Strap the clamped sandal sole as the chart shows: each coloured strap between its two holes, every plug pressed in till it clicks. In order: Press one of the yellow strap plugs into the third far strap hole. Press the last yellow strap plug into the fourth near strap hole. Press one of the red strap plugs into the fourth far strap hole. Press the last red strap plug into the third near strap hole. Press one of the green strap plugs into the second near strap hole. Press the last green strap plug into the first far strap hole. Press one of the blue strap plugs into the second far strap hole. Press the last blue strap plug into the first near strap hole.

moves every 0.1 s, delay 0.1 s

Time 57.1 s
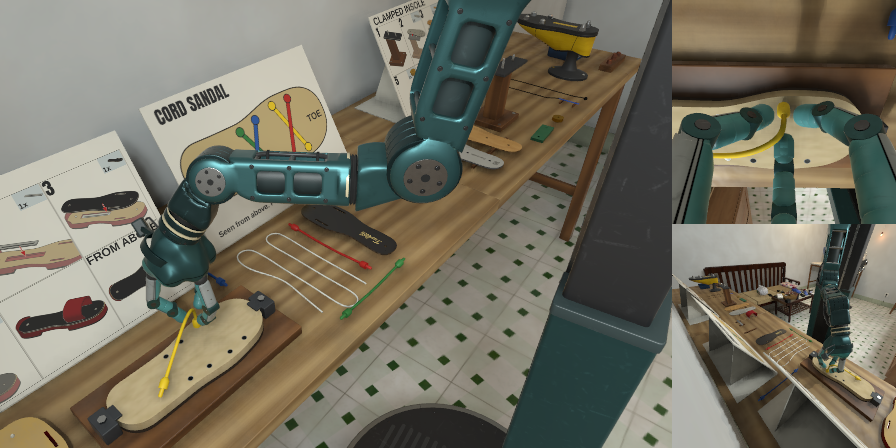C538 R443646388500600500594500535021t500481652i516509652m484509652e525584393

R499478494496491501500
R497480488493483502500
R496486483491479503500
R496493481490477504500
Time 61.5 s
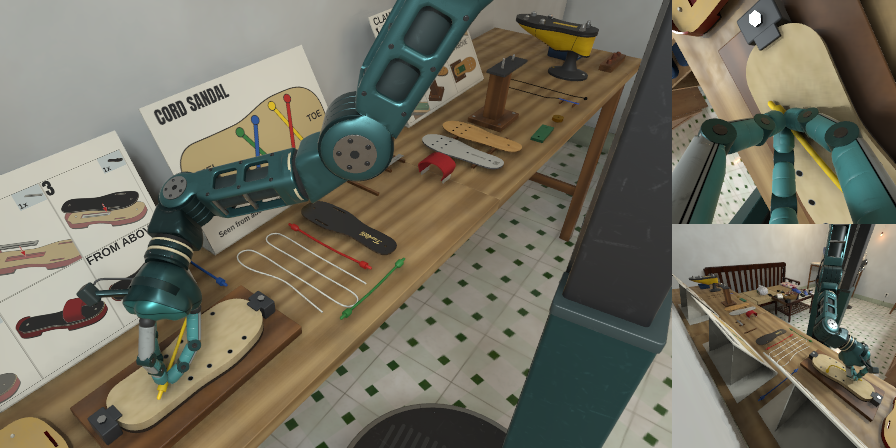C538 R438650362492590458520543588000t500493651i507504655m492505655e505578396

R509492507507493499500
R511489508511488498500
R512489509515485499500
R512491508518483500500
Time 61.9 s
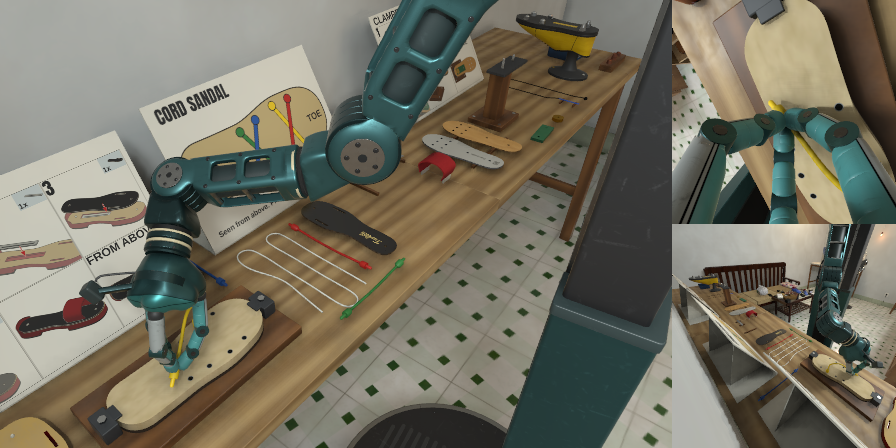C538 R442646366499596472505528596000t500493651i507504655m492505655e507579394

R513494507518483500500
R513496506518483501500i489494493m513493493
R513497506517483503500i490494494
R513498505517482504500
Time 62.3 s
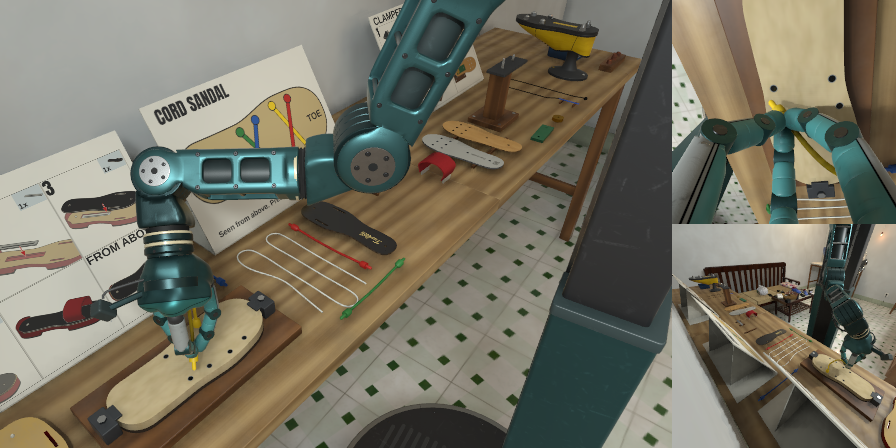C538 R447644369501600496483504598000t500493651i507504655m492505655e509579392

R514499505517482505500
R514500506516483506500
R514500506515483507500
R515501506515483508500
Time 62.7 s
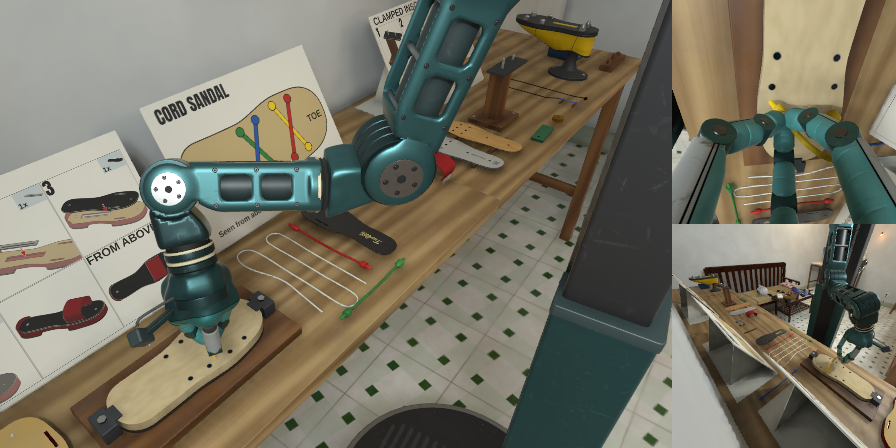C538 R453644373490598520458478588000t500493651i507504655m492505655e515581388

R517502507515483509500
R518502509514483511500
R518502510513484511500
R517502510510486509500
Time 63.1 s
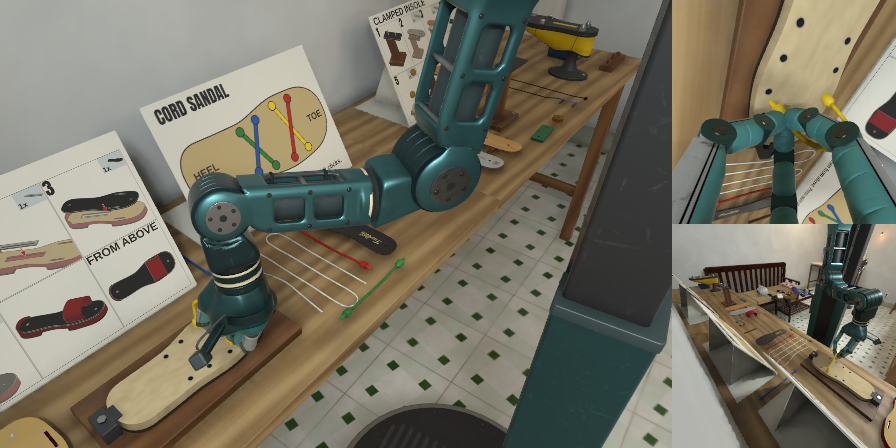C538 R460644376468588535443453567000t500493651i507504655m492505655e529584389

R513502508507490507500
R507502504504495504500
R502501501
R500500500
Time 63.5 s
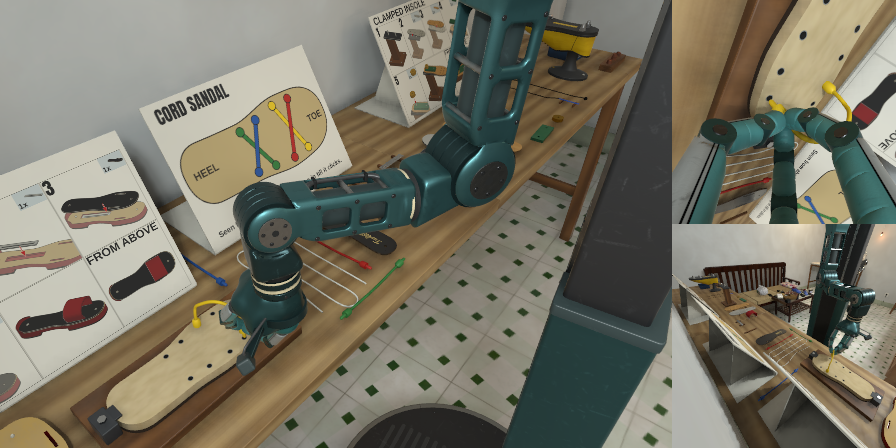C538 R464645379456582538440442555000t500493651i507504655m492505655e540585392

hold
hold
R501502500503500501500
R501503500506500502500
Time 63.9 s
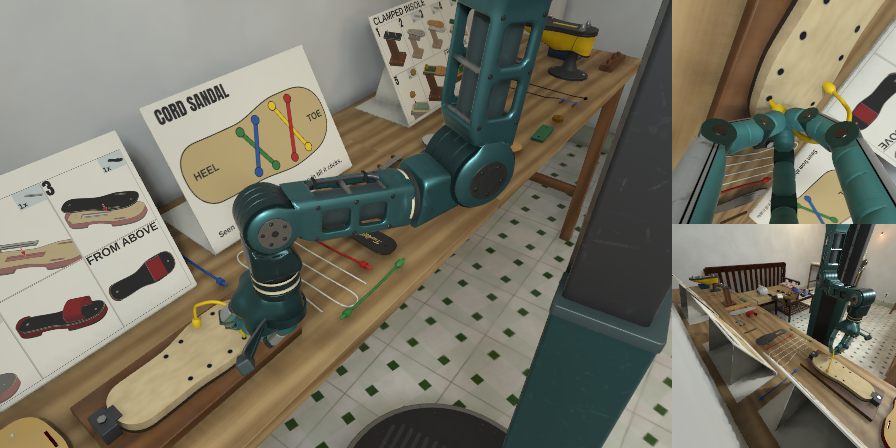C538 R464645379456581539440441554000t500493651i507504655m492505655e540585392

R500503500505500502500
R500502500504500501500
R500502500
R500503500
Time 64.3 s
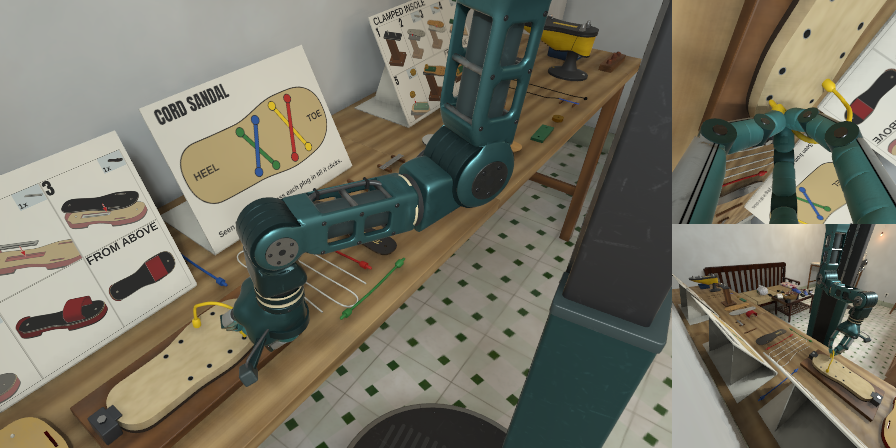C538 R464646380454577544441436550000t500493651i507504655m492505655e539585392

R500504502
R500504503
R500505502
R499505501
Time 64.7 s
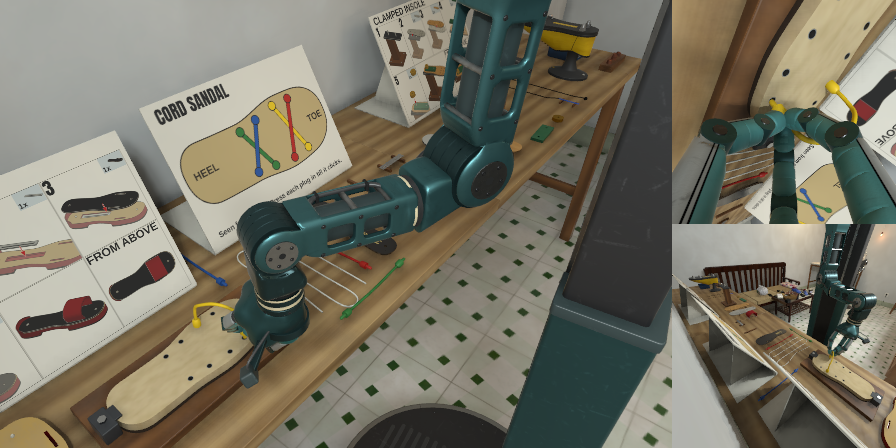C538 R464648380454577544441437550000t500493651i507504655m492504655e539585392

R500505499498500499500
R501506498496500496500t500503498i489494493
R500508499494500493500
R500510500492500491500
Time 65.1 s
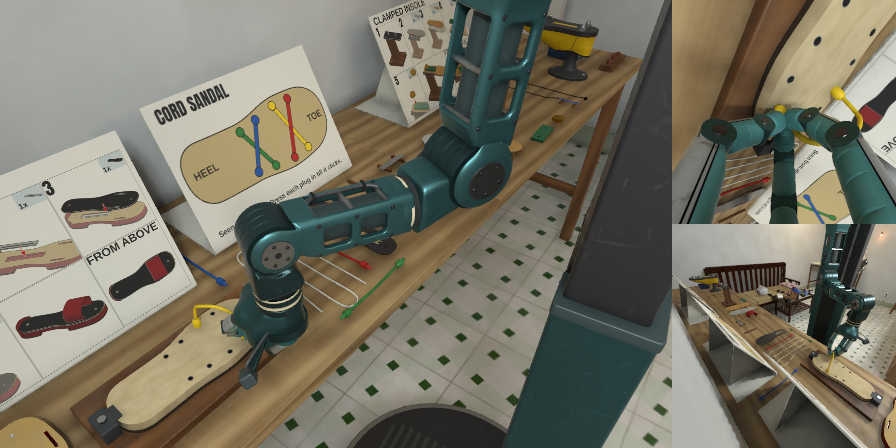C538 R464649380458581540439442554000t500493651i508504654m492504655e538585391

R500511501492500491500
R500511501493500492500
R501510500
Rt500503499
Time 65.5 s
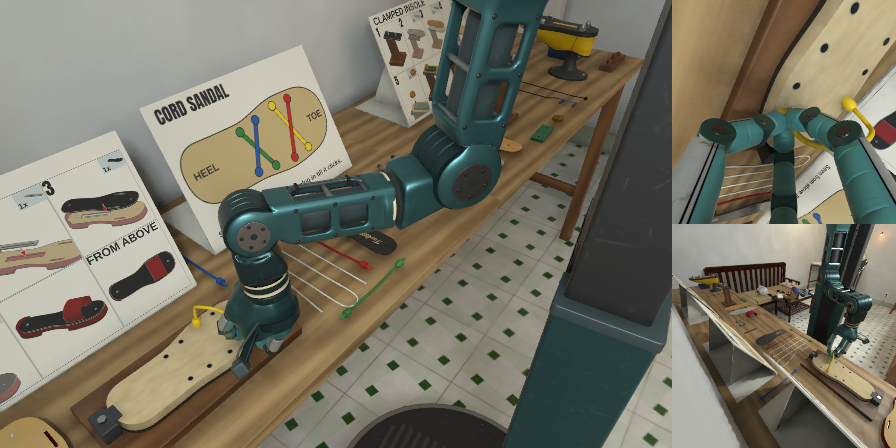C538 R464651380465588533435452558000t500493651i508505654m492505655e534585390

hold
hold
R501503500
R501497500
R501497500
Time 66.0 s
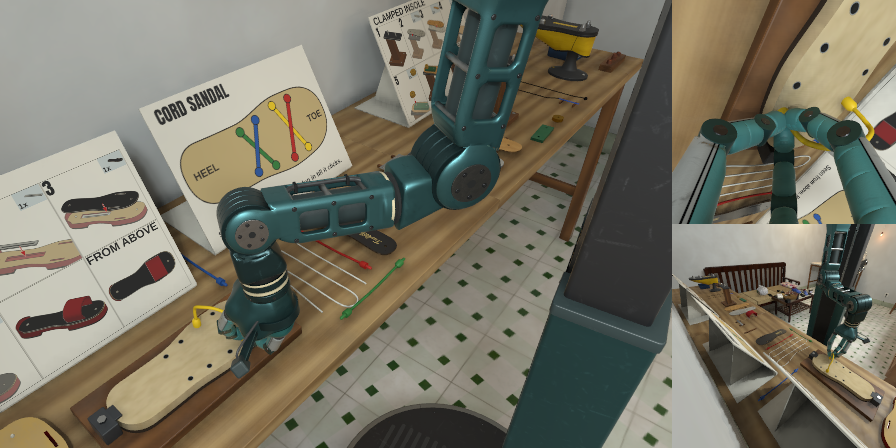C538 R464650380466588533434453558000t500493651i508504654m492504655e534585390

R501498500
Rt500500499i494496496m508496495
Rt500493501i502501498m499501497
Rt500489501i507504498m493504497
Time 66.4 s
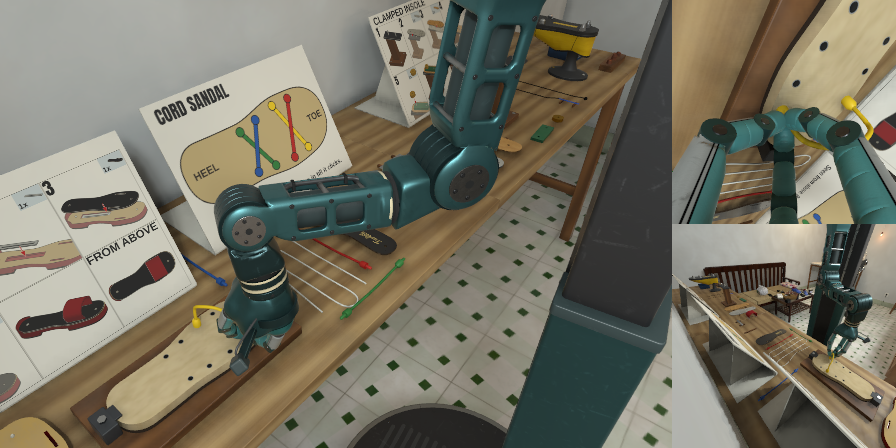C538 R464650380467589532433454558002t500491651i508505654m491505654e535585390

Ri508505499m492504498
Ri507504499m492504499
Ri504502500m496502500
hold
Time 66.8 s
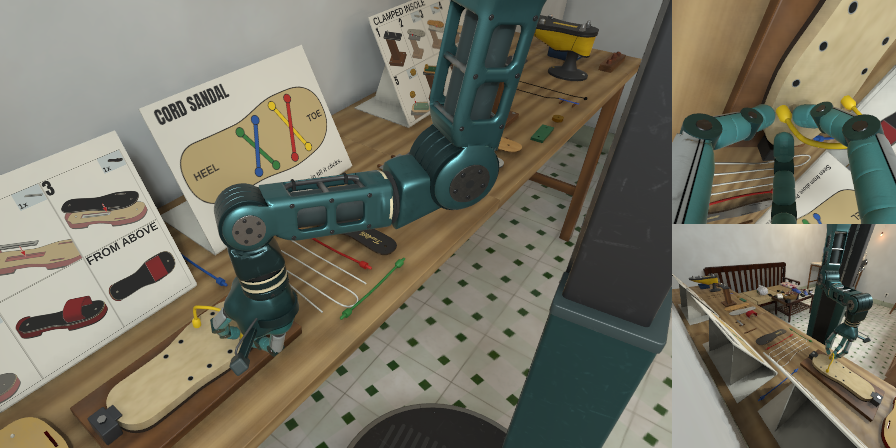C538 R464649379466589532433454558020t500482652i516509652m484509652e535585390

hold
R500500500i499500500
hold
R500499500
hold
R500498500
R500495500
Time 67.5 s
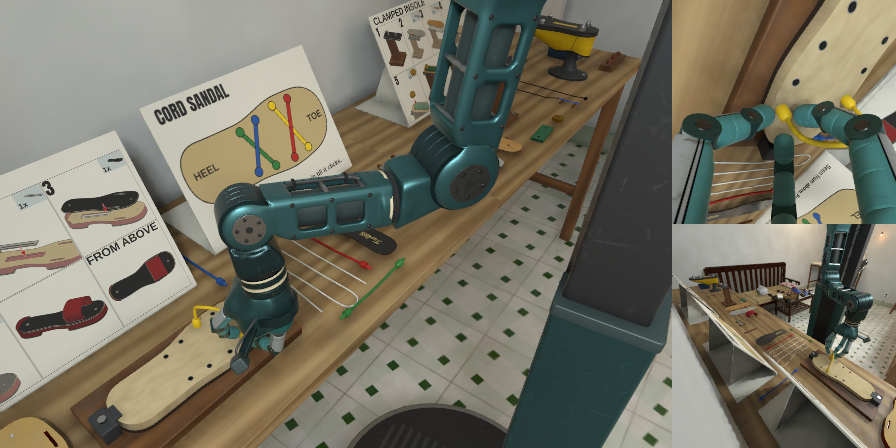C538 R464649380467589532433454558020t500482652i516509652m484509652e535585390

R500488500
R500480501
R501471503499502503500
R504465509499506506500
